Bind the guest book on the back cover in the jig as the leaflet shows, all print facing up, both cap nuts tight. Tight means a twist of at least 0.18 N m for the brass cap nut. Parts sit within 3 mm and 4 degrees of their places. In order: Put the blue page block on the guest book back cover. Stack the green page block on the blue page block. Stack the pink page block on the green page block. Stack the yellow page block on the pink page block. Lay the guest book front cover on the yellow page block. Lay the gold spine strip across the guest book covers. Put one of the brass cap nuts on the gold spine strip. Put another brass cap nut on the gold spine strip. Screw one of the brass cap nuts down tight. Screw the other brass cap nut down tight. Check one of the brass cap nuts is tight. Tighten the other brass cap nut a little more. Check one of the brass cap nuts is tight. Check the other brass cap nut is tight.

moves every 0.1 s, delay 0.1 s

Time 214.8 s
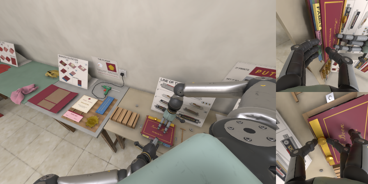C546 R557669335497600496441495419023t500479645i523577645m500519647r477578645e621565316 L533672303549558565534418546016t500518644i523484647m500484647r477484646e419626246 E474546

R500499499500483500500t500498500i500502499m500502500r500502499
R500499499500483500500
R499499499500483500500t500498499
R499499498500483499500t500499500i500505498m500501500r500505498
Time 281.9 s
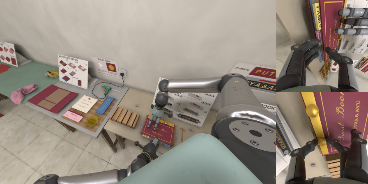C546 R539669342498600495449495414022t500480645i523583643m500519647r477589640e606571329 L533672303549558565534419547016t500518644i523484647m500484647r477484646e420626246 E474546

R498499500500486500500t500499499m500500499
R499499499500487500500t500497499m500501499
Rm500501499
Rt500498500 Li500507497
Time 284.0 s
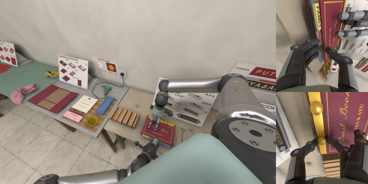C547 R539669343497600495457495410019t500481644i523588640m500517646r477589640e606571329 L534672303549558565534418547016t500518644i523484646m500484647r477484646e420626246 E474546

R500498499500508500500i500493504r500495503
R500498499500505500500r500495502
hold
hold
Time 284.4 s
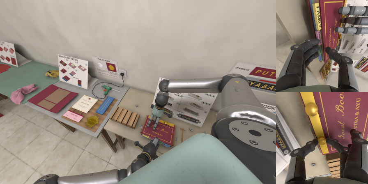C547 R539669343497600495447494415019t500481644i523580644m500517646r477583643e607571329 L534672303549558565534418547016t500518644i523484647m500484647r477484646e420626246 E474546

Ri500499500r500496502
hold
R499498499
Ri500499500
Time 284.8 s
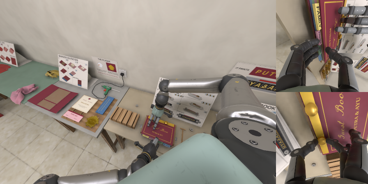C547 R539669343497600495447494416019t500481644i523579645m500517646r477578645e607571329 L534672303549558565534419547016t500518644i523484647m500484647r477484646e420626246 E474546

hold
hold
R500498499500503500500
R500498499500505500500
R500498499501505500500
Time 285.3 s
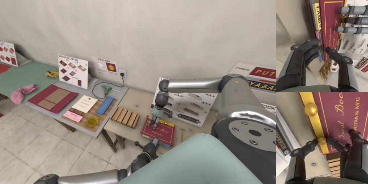C547 R539669343496600495445494417019t500481644i523577645m500517646r477578645e607571328 L533672303549558565534419547016t500518644i523484647m500484647r477484646e420626246 E474546

R499498499501505500500
hold
hold
Rt500519491m500470485
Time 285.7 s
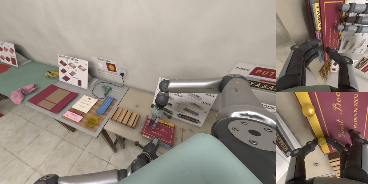C547 R539669343496600496441495420019t500481644i523577645m500517646r477578645e607571328 L533672303549558565534419547016t500518644i523484647m500484647r477484646e420626246 E474546

R500498499500499500500t500507498m500489497
R500498499500497500500t500499500m500500501
R500498499500495499500m500501500
R499498499500490499500t500499500
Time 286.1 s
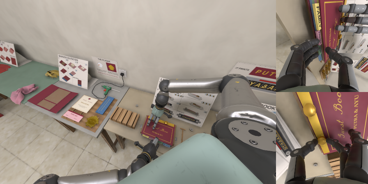C547 R539669343496600496443495418022t500479645i523577645m500519647r477578645e607571328 L533672303549558565534419547016t500518644i523484647m500484647r477484646e420626246 E474546

R500499499500486500500m500500499
R500499499500484500500t500498500m500502499
R500499498500483500500
R500500498500483500500
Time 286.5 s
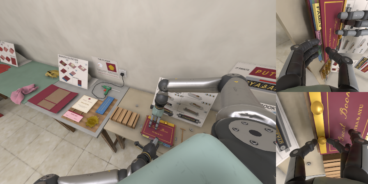C547 R539669343498600495462495408025t500478645i523577645m500521646r477578645e606571329 L533672303549558565534418547016t500518644i523484647m500484647r477484646e420626246 E474546

R500500499500483500500i500508496m500501500r500508496
R499499499500483500500t500499500i500516491m500501500r500514492
R499499499500483500500t500499500r500519488 Li500507498
R500499499500484500500i500513492r500515490e496498503
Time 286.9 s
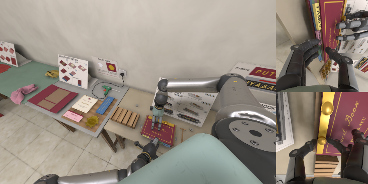C547 R539669343499600495491494401028t500477645i523590638m500522646r477590639e605571330 L533672303549558565534419547016t500518644i523484647m500484647r477484646e420626246 E474546

R500499499500485500500t500499500i500509493r500511492
R499499499501490500500i500508494r500507494
Ri500506495
Rr500503498
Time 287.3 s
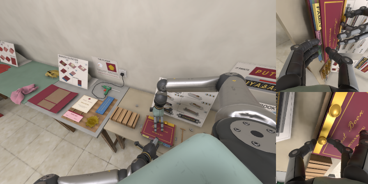C547 R539669343500600495506495400029t500476645i523599632m500522646r477600631e604570330 L534672303549558565534418547016t500518644i523484647m500484647r477484646e420626246 E474546

Ri500503498
hold
hold
hold
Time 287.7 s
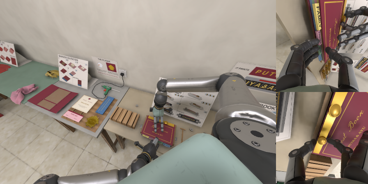C547 R539669343500600495505495400029t500476645i523603629m500522646r477603629e604570330 L534672303549558565534418547016t500518644i523484647m500484647r477484646e420626246 E474546

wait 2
R500500499t500503500m500497500
R500500499499501499500t500505500m500496500
R500500499
Rt500504500m500496500
Rt500503499m500494498
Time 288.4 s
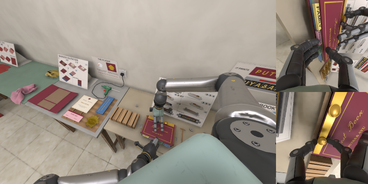C547 R539669343501600494505494400022t500479645i523603629m500519647r477602629e604571331 L534672303549558565534418547016t500518644i523484647m500484647r477484646e420626246 E474546

Rt500513495i500497503m500479491r500498502
R500499499501501500500t500523490i500494505m500466482r500494505
Rt500525488i500492506m500463479r500493505
R500499499500501500500t500526488i500493505m500463479r500493505
Ri500494505r500494505
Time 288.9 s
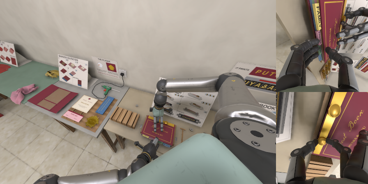C547 R539670343501600495504495400019t500481644i523596635m500517645r477596634e604571331 L534672303549558565534418547016t500518644i523484647m500484647r477484646e420626246 E474546

R499499499500504500500t500525488i500493504r500493504
R499499499500507500500i500493504r500493504
R500498499500509500500i500493504r500493504
R500498499500510500500i500493504r500493504
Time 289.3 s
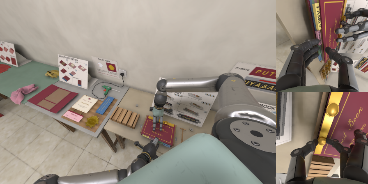C547 R539670343500600494494494400019t500481644i523587640m500518646r477588640e604571330 L533672303549558565534419547016t500518644i523484647m500484647r477484646e420626246 E474546

R499499499500509500500i500493504r500493504
R499499499500507500500i500493504r500493504
R499499499500504500500
hold
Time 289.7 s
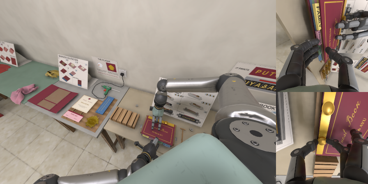C547 R539670343500600494485494401019t500481644i523581644m500518646r477581644e604571330 L533672303549558565534419547016t500518644i523484647m500484647r477484646e420626246 E474546

Ri500498501r500498501
hold
Rt500519492m500471486
Rt500507498i500501500m500489497r500501500
R500498499501500500500t500499500i500501500m500500501r500501500
R500498498500499500500m500501500
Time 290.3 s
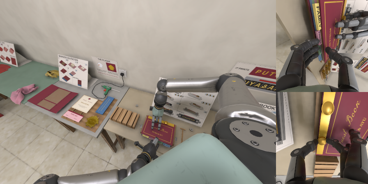C547 R539670343500600494485494401020t500481644i523579645m500518646r477579645e604571330 L533672303549558565534419547016t500518644i523484647m500484647r477484646e420626246 E474546

R500497498500498500500
R500489499500498500500t500500499m500500499
R504481497500500500500t500499499m500501499e505485500
R518484491500503500500t500498500i500503498r500503498e516481492
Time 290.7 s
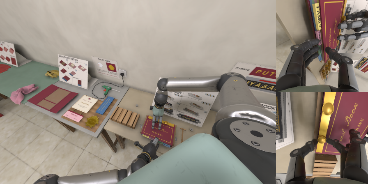C547 R540665342499600494487494401023t500479644i523579645m500519646r477580645e606568330 L534672302549558565534419547016t500518644i523484647m500484647r477484646e420626246 E474546

R531491486500506500500t500497500i500510494m500502500r500511494
R537496483500507500500t500497501i500512493m500502501r500516490 Li500507497
R534500485500506500500i500513491m500502501r500515489
R524507490500504500500i500512491r500509493
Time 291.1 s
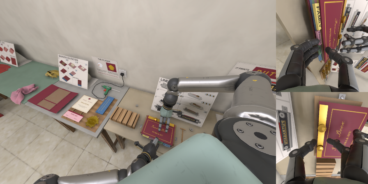C546 R552663337499600495479495402027t500477644i523589640m500521646r477592638e615563323 L533672303549558565534419547016t500518644i523484646m500484647r477484646e420626246 E474546

R512513494500503500500i500511491
R504513497
R501511498i500505496r500505496
R500506499
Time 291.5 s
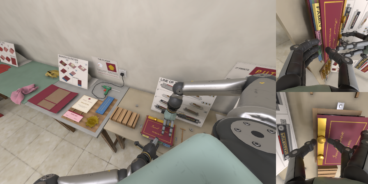C547 R557669335499600495476494403029t500476645i523601630m500522647r477596635e620563318 L533672303549558565534418547016t500518644i523484646m500484647r477484646e420626246 E474546

Li500508498
Rr500504496
R500499499r500504497
Rt500502500m500498500
R499499499t500505500m500495500
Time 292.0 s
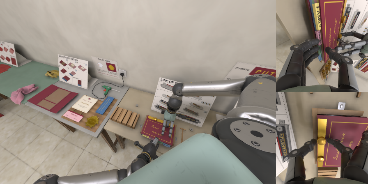C546 R557669335499600495476495403029t500476645i523602629m500522647r477600632e620564318 L533672303549558565534418547016t500518644i523484646m500484647r477484646e420626246 E474546

hold
Rt500505500m500495500
Rt500501500m500499500
R499499499t500511496i500498502m500484494r500497502
Rt500520491i500495504m500470485r500494505
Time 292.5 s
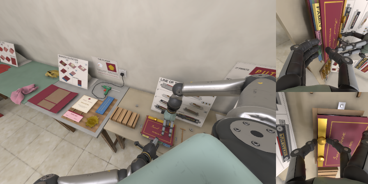C546 R557669335499600495475495403023t500479645i523602629m500519647r477602629e620564318 L533672303549558565534419547016t500518644i523484646m500484647r477484646e420626246 E474546

Rt500527486i500494505m500462477r500494505
R500499499500501500500i500494505m500463478r500494505 Li500508498
Rt500526487i500494505m500462478r500494505
R499498499500501500500t500526488i500493505r500493505
